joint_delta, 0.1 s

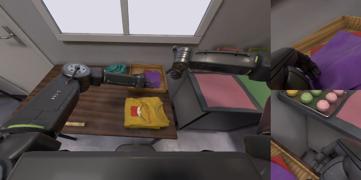R joints 103 50 -111 113 64 -78 161, 552 -217 936, 41 40 -82, 16 -92 -37, 21, tips 12 23 105, 18 56 105, 4 56 105, -11 56 102, -23 58 92. L joints 81 9 -113 81 26 -52 111, 596 -72 804, 19 -24 -95, -98 1 -20, 31, tips 13 -17 104, 18 -61 105, 4 -61 105, -11 -61 102, -23 -61 92. Torso joints 677. Base. Head 0 54. Camera 128 -1 1338, 59 0 -81, 0 -100 0

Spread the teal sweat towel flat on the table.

R500500500500500500500501t500500500i500500500m500500500r501500500l500500500 L501503501509499494502501t500499500i500500500m500499500r500500500l500499500 E501500
